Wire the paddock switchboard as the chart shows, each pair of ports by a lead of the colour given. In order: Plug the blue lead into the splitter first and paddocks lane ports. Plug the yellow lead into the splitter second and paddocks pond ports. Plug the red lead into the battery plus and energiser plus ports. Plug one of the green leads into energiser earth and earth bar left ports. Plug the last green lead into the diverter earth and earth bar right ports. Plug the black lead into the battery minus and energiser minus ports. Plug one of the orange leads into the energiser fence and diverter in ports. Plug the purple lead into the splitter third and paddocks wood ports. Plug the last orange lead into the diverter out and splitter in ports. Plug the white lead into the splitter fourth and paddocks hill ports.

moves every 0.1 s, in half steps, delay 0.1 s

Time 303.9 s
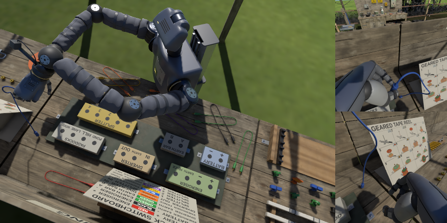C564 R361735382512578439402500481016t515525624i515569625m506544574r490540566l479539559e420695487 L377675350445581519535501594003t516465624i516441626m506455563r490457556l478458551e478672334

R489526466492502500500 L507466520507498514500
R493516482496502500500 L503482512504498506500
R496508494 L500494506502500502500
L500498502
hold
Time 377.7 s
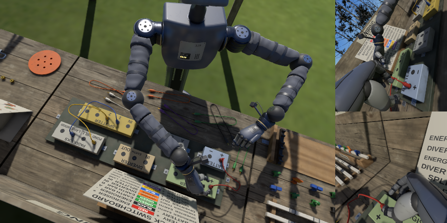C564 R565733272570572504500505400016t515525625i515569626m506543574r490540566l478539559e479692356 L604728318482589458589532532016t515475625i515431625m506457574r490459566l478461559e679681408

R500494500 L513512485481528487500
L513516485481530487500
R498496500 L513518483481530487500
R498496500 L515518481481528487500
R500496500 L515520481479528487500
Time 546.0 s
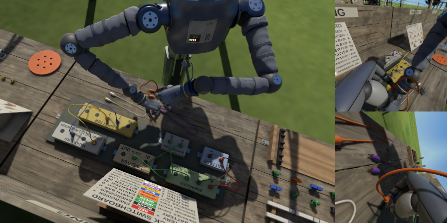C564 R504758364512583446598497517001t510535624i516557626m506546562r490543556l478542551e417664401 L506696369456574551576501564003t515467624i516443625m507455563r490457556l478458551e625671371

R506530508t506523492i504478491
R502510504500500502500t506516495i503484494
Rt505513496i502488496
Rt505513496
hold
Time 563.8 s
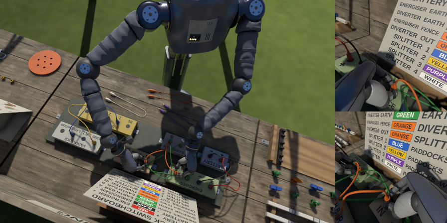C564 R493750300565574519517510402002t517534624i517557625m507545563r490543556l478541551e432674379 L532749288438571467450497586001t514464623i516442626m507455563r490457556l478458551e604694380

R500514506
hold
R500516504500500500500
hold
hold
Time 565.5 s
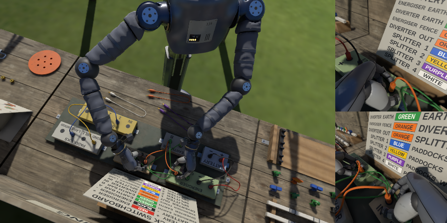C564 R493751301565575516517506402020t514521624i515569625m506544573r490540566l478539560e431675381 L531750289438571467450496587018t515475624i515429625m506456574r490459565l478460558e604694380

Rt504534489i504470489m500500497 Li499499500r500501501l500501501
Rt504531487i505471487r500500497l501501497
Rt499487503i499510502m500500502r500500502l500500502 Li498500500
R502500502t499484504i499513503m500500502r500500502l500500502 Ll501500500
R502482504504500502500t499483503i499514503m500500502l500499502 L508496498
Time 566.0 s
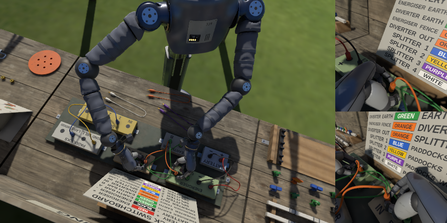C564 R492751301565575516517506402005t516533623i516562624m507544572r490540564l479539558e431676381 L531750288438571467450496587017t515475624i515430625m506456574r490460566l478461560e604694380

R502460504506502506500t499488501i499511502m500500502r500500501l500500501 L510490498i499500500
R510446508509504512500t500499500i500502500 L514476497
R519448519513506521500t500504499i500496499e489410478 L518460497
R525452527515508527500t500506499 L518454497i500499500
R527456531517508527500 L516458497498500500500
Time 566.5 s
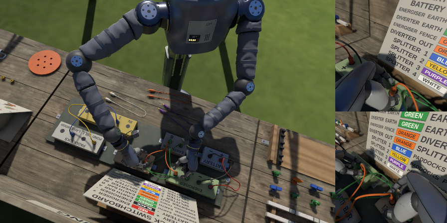C564 R494741304556580520513516402020t515522625i515571626m507544574r490540566l479539559e428662378 L533744288438571467450496586017t515475624i514431625m506456574r490460566l479461559e608692379

R527464535517508529500t500502500i500498500 L512464497i501501500
R528468537519508531500 L510468494498500498500
R530470541519506533500 L510472492i500501500e516484491
R534474547519506533500 L512476493e516484491
R538476552517506533500 L516478495e516486493
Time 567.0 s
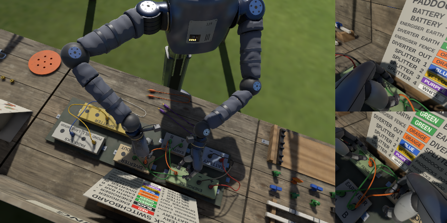C564 R501732315534589531499533406017t515525624i515569626m507544574r490540566l479539559e430646373 L537735287439571466449498586017t515475624i515431625m506456574r490460566l479461559e613689377

R540480556517504533500 L516480497498500500500
R540484560517502535500 L516480497
R537488566515502535500 L516482497
R535490570513502535500e562474453 L518484497500500498500
R535494572513502535500 L520486499
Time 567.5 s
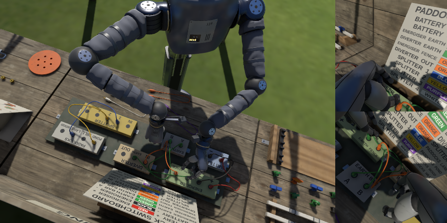C564 R510727332507590542483543411016t515525624i515569625m507544574r490540566l479539559e441640363 L541730285439571465449499586017t515475624i515431625m506456574r490460566l479461559e618686376

R535498574510502536500 L522488499
R533504577506504538500 L524492501
R529508577504504538500 L524492503
R527514577502504536500e604506460 L526494505
R523518575500506536500e610514467 L522494507
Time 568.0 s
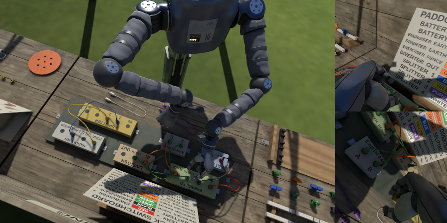C564 R517728352478585548466539415016t515525624i515569625m507544574r490540566l479539559e463637350 L547727286440572465449499586017t515475624i515431625m506456574r490460566l479461559e623685377

R521520573498508536500e611530475 L524496509
R519526573496508536500e611542483 L526498511
R515532571495510534500e606550492 L525502513e528496509
R511540569493512534500 L527502513502500502500
R509552568487514529500 L527500515
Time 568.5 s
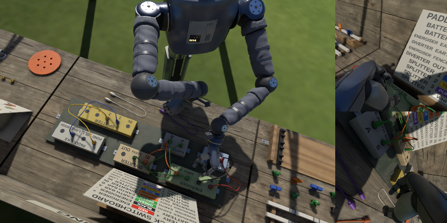C564 R522734372455576548449522417016t515525624i515569625m507544574r490540566l479539559e492646344 L554727288439572465449499586017t515475624i515431625m506456574r490460566l479461559e630685379

R505566566483514523500 L527508517502500502500
R502574552483512517500 L525508517
R500574536488510511500 L521512517502500502500
R499558518492504506500 L515514513
R498536506 L510514508
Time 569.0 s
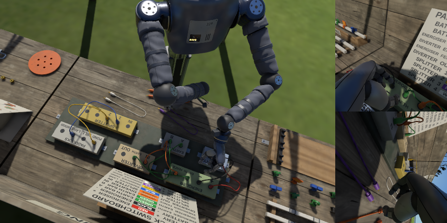C564 R522752386446572543438501422016t515525624i515569625m507544574r490540566l479539559e512666349 L561729293438571467449496586017t515475624i515431625m506456574r490460566l479461559e638686383

R498516502e494518504
R500504500
L498500500
R500500500
R500506500
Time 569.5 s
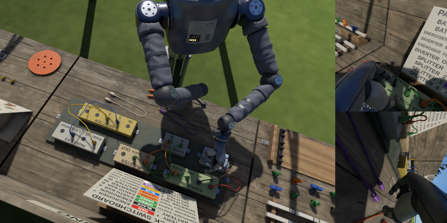C564 R522755386446573542438500421016t515525624i515569625m507544574r490540566l479539559e512671350 L562730293438571467449496586017t515475624i515431625m506456574r490460566l479461559e639687385

R502524498
R502538498502498502500e495538514
R500540500e487544515
R498534500500500500500e492532512
R500524500
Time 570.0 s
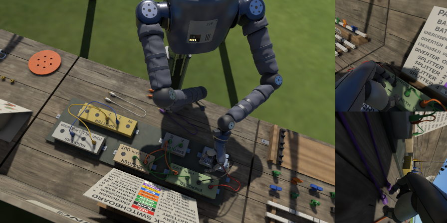C564 R522763386445572543439500421016t515525624i515569625m507544574r490540566l479539559e511678353 L562730293438571467449496586017t515475624i515431625m506456574r490460566l479461559e639687385

R502514500
R502506500
L502500500
Rt501500500
hold
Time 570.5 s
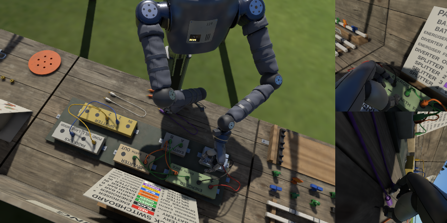C564 R522765385445572543439500421016t514525624i515569625m507544574r490540566l479539559e511680354 L562730294438571467449496586017t515475624i515431625m506456574r490460566l479461559e639687385

Rt502504500i501495500
Rt501504500
Rt501505500i501494500
Rt501504500i501493499
Rt501504500i501492499
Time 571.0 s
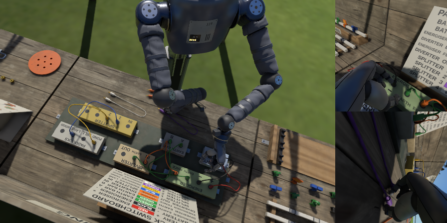C564 R522765385445572542439500421012t514529624i514568626m507544574r490540566l479539559e511680354 L562730294438571467449496586017t515475624i515431625m506456574r490460566l479461559e639687385

Rt501504500i501492499
Rt501504500
Rt501504500i501492499
Rt501504500i501492499
Rt500505500i501491499
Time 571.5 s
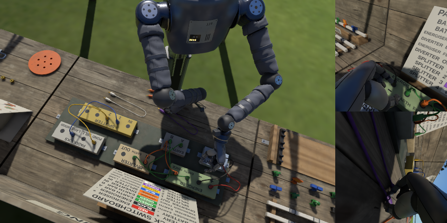C564 R522765385445572542439499421006t514533624i515564626m507544575r490540566l479539559e511680354 L562730294438571467449496586017t515475624i515431625m506456574r490460566l479461559e639687385

Rt500505500i501491499
Rt500503500i501490499
Rt501506498i502488497m500500499
Rt502514494i503480492m500500497r500500497l500500498
Rt503522491i505473488l501500497
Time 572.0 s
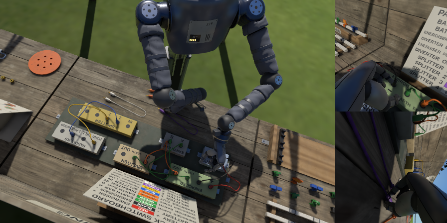C564 R522765385445572542439499421002t514536625i515562627m507544574r490540566l479539559e512680354 L562730294438571467449496586017t515475624i515431625m506456574r490460566l479461559e639687385

Rt503522491i505473488m500500497r500500497
R500500504i505473489m500500497r500500497l501501497
R500490504m500500497r500500497
R500476502m500500497r500500497l500500498
R500460500t502518494i503478492m500500497r500500497l500500498
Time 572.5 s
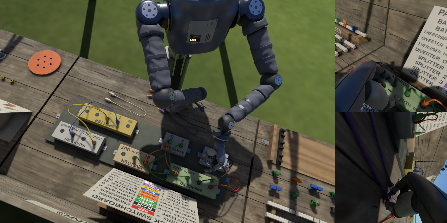C564 R522764386445572542439500421000t515537624i516560626m507544569r490540561l479540555e511680353 L562730293438571467449496586017t515475624i515431625m506456574r490460566l479461559e639687385

R500456500t501511496i502485495m500500497l500500498
R500474500t501510497i502487496m500500497r500501497l500501498
R500492500m500500497l500501498
Rm500500497
Rm500501498r500501499l500501499
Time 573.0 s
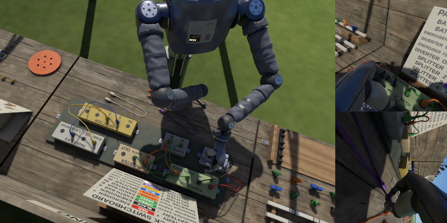C564 R522757386445572543439500421002t515536624i515560626m507544565r490541557l478541552e510675351 L562730293438571467449496586017t515475624i515431625m506456574r490460566l479461559e639687385

R504498494
R521488479
R536474461502494498500t502512496r499502499
R536454441506484496500 L502498500
R529440433508474494500 L502496500
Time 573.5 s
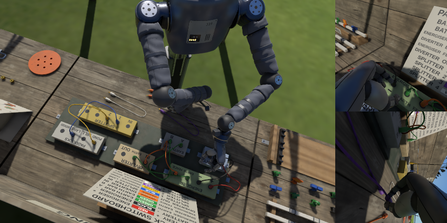C564 R527753379445572542441502419002t515536624i515560626m507545563r490542556l478542551e511672351 L562730294438571467449496586017t515475624i515431625m506456574r490460566l479461559e639687385

R513432434505470488500e485420477 L504492498498500498500
R498432444503470484500e467414477 L504488500496500496500
R488434453499472478500 L506488506496500496500
R486438459497474474500t502514495i503484494 L506490510496500496500
R484440463497476472500t502517494i503482493 L507490512496500496500
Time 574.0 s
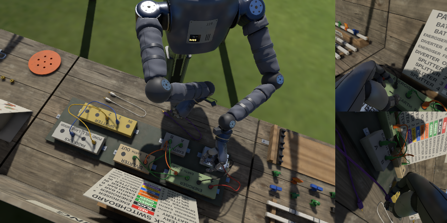C564 R529735363446579529466510407002t515536624i515560626m507545563r490543556l478542551e504652345 L563728294440572465449499586017t515475624i515431625m506456574r490460566l479461559e640686385

R483442467497478472500i503481493 L507490514496500496500
R485446469497480474500i503483494 L505492516496500496500
R487452473499482476500t502518494i503482494 L503494518e512496505
R489462482499486480500t501512496i502488496m500500499 L503496516498500498500
R493472488499492486500 L502496510
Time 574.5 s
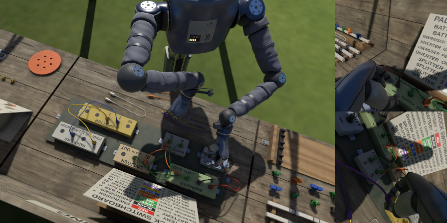C564 R525721354463591518487514402002t515536624i516560626m507545563r490543556l478542551e482636345 L565726298442573463449504586017t515475624i515431625m506456574r490460566l479461559e643686387

R496486494
L502500502
L502500500
hold
hold
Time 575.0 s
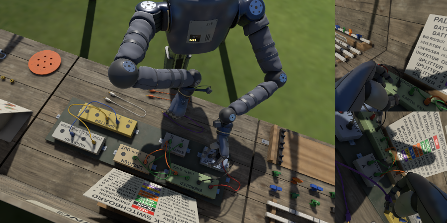C564 R525719353466593517490514402002t515536624i515560626m507545562r490543556l478542551e476633347 L565726299443573463449504586017t515475624i515431625m506456574r490460566l479461559e644686387

B500500499
B501500495
B502500488
B503500480
B504500472
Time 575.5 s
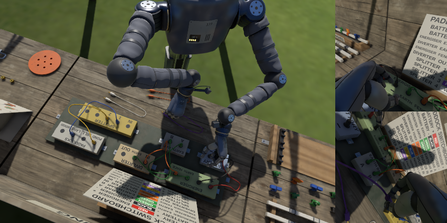C564 R523719353467593518488514402002t515536624i515560626m507545562r490543556l478542551e474633347 L562726298442573464451504587017t515475624i515431625m506456574r490460566l479461559e643686385

L496500500 B505500465
R496500500 B506500458
B507500452
L498500500 B507500446
B508499441
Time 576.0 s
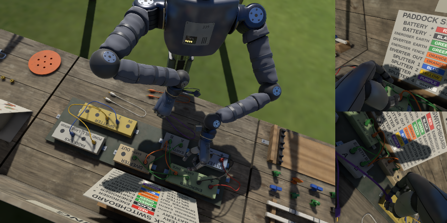C564 R508719355470593523473514405002t515536624i515560626m507545562r490543556l478542551e460633355 L538726294437573473465504594017t515475624i515431625m506456574r490460566l479461559e633686370

B509499435
B510499431
B511499427
L498500502500502500500 B511499424
B511499421
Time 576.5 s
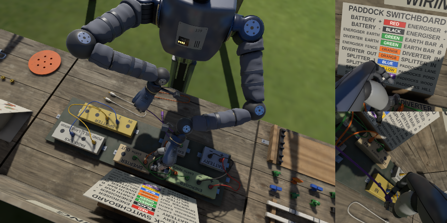C564 R484719362477593529450514415002t515536624i515560626m507545562r490543556l478542551e439633374 L498726296432573490490504599017t515475624i515431625m506456574r490460566l479461559e610686345

B512499419
R500500504 B512499417
B512499416
B512499416
B512499417
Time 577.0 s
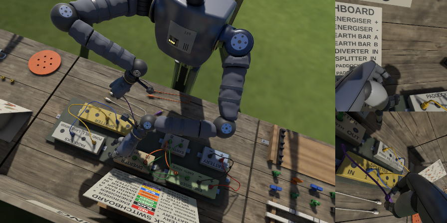C564 R459719379487593535426514434002t515536624i515560626m507545562r490543556l478542551e420633404 L451726312432573512522504597017t515475624i515431625m506456574r490460566l479461559e574686325

B511499419
B511499421
B511499423
B511499426
L500500500 B510499431
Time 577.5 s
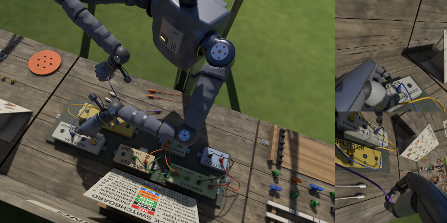C564 R441719402498593538410514460002t515536624i515560626m507545562r490543556l478542551e411633438 L414726341439573532550504586017t515475624i515431625m506456574r490460566l479461559e534686316

B509499436
B508499440
R502498500 B508499446
L502498498 B507499452
B506499459
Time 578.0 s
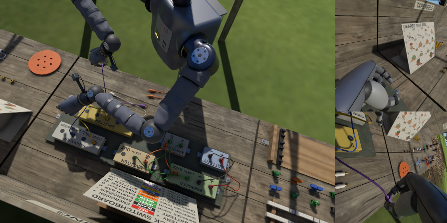C564 R432719423507593537403514481002t515536624i515560626m507545562r490543556l478542551e411633466 L392726369448573545569504573017t515475624i515431625m506456574r490460566l479461559e501686318

R500500498 B505499465
B504499472
L502500498 B503499479
R502498498 L502500498500498500500 B502500487
R502498496500498500500 L502500496
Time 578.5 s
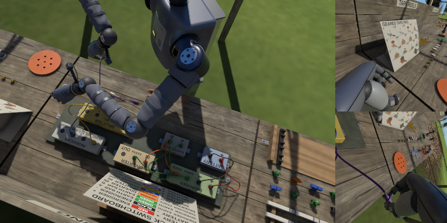C564 R430719433511593536401514492002t515536624i515560626m507545562r490543556l478542551e414633479 L383726384453573550576504565017t515475624i515431625m506456574r490460566l479461559e485686321

hold
R500500498500500500500
hold
R500500502
L500500502
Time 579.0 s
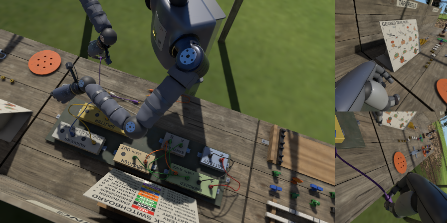C564 R429719433511593536401515492002t515536624i515560626m507545562r490543556l478542551e414633480 L383726384453573550576504565017t515475624i515431625m506456574r490460566l479461559e484686322

hold
hold
hold
R494486502492496500500 L508498500
R486472505484490497500 L516498501498500500500
R478458509478486495500 L524496503
